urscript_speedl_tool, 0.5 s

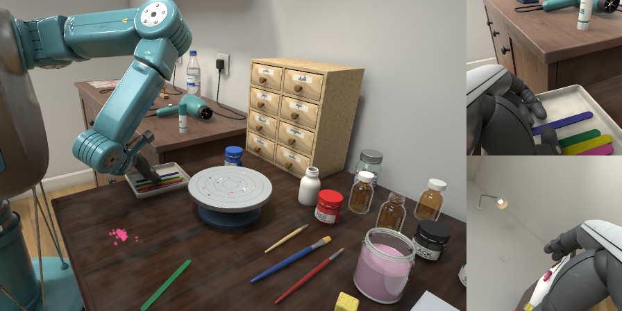R -454 127 180, 92 -11 37, 36 -9 -93, 96, tips 15 -12 123, 21 106 124, 4 106 125. L -186 368 670, 55 77 33, 51 0 -86, 5, tips 18 -32 106, 18 -61 107, 6 -44 74. Camera 1124, 1 41 91, 100 -4 0

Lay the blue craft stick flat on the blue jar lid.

speedl(in_tool([0.000, 0.000, 0.000, 0.00, 0.00, 0.00]), a=5) # right
rq_move(0) # right
set_thumb([0.000, 0.000, 0.000]) # right
set_index([0.000, 0.000, 0.000]) # right
set_middle([0.000, 0.000, 0.000]) # right
speedl(in_tool([-0.005, 0.000, 0.005, 0.00, 0.00, 0.00]), a=5) # left
rq_move(242) # left
set_thumb([0.000, 0.000, 0.000]) # left
set_index([0.000, 0.000, 0.000]) # left
set_middle([0.000, 0.000, 0.000]) # left
